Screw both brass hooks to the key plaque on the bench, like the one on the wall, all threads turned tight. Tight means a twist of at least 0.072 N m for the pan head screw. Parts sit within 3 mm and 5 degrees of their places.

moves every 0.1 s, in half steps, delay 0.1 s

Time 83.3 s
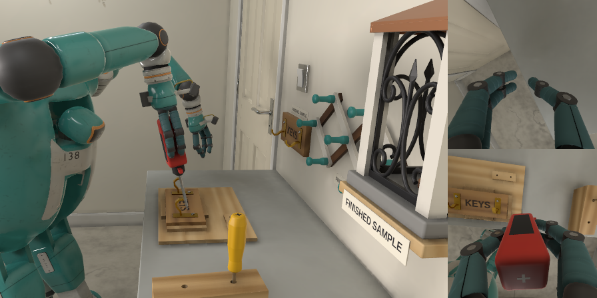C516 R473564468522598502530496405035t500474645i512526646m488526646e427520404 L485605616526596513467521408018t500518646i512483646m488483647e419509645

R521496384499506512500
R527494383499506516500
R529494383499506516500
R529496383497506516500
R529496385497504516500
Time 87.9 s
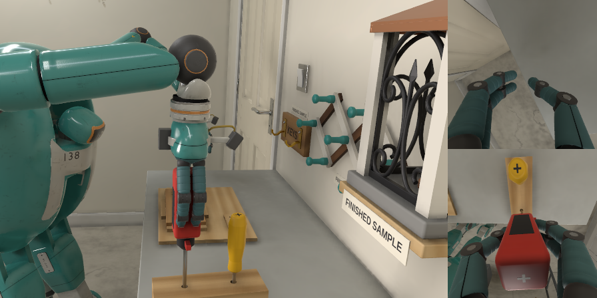C516 R487572403500600500523500403035t500473645i512526646m488526646e414526391 L485605616526596513467522408018t500518646i512483646m488483647e419509645

R498538500
R498550500
R500546500
R500536500
R500522500
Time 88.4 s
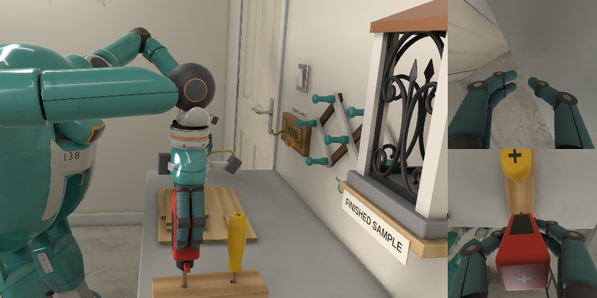C516 R487583403500600500522500403035t500473645i512526646m488526646e413530390 L485605616526596513467522408018t500518646i512483646m488483647e419509645

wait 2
R500500498
hold
Rt500523492i500481494m500480494
R498500500t500508498i500493498m500493498
R498496500t500499500i500501500m500501500
R500480500t500498500i500502500m500502500
R500456500t500497500i500503500m500503500
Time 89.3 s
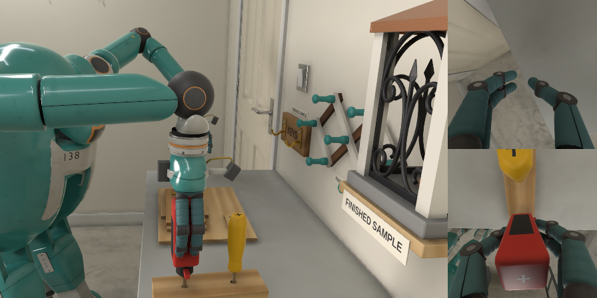C516 R486584403500600500522500403038t500472646i512527646m488527647e413531390 L485605616526596513467522408018t500518646i512483646m488483647e419509645

R500426502t500497500i500504500m500504500
R498410504t500488499i500512500m500511500
R491408513500500498500t500484500i500515500m500515500
R478416524498500494500t500487500i500513500m500513500e482456495
R459440543495500486500
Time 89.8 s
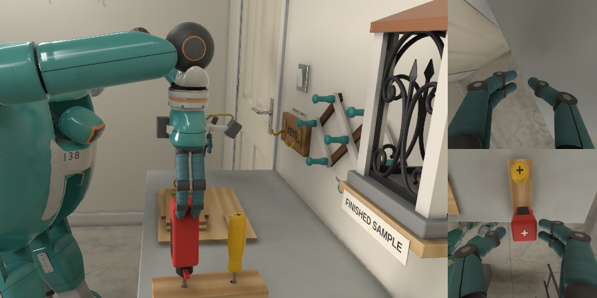C516 R486565404501600500522500403059t500461645i512537647m488537647e413523391 L485605616526596513467521408018t500518646i512483646m488483647e419509645

R445466559492500479500
R441482561494500478500
R448484554494500480500
R458486548497500484500
R467488537497500490500
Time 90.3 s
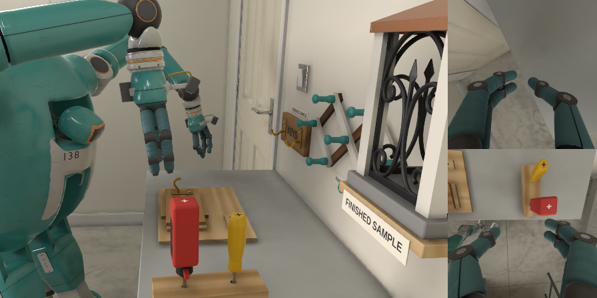C516 R472555418518598493522489403073t500454646i512545646m488545647e400517385 L485605616526596513467521408018t500518646i512483646m488483647e419509645

R480494520500500496500
hold
hold
R502500500500500500500
hold
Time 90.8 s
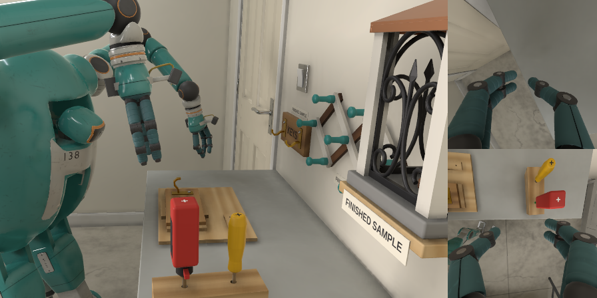C516 R468553423523597492521487403073t500454646i512545646m488545647e397516384 L485605616526596513467522408018t500518646i512483646m488483647e419509645

R500500502
hold
R500500500
hold
hold
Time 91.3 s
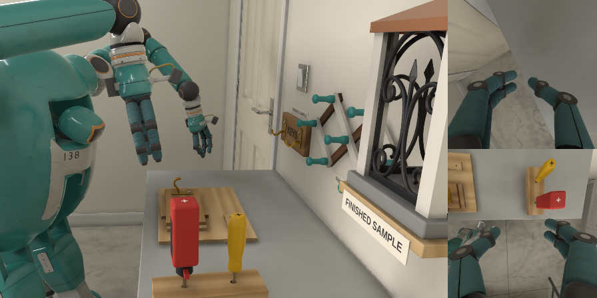C516 R468553423523597492521487403073t500454646i512545646m488545647e397516384 L485605616526596513467522408018t500518646i512483646m488483647e419509645

hold
hold
hold
hold
hold
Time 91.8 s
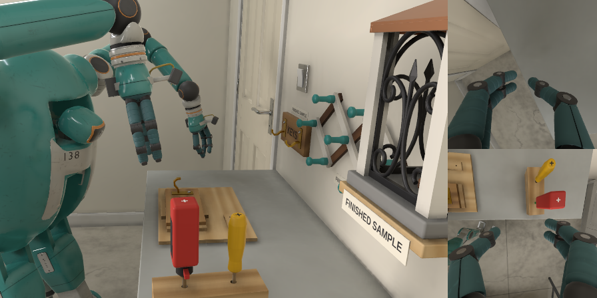C516 R468553423523597492521487403073t500454646i512545646m488545647e397516384 L485605616526596513467522408018t500518646i512483646m488483647e419509645

done
